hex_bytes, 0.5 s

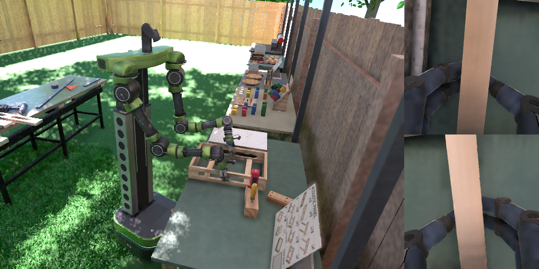R 213 1024 1395, 30 95 -8, -23 -1 -97, 12, tips 0 -15 143, 12 15 145, -12 15 145. L 285 1026 1710, 30 95 -7, -22 0 -98, 12, tips 0 15 144, 12 -14 145, -12 -14 146. Base. Camera 1867, 3 46 89, 100 -6 0

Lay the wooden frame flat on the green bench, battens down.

7DB800892800800800FFF8008008008007EE7FC8007F97F37D3807888800800800FF4800800800800800800800800800800800800
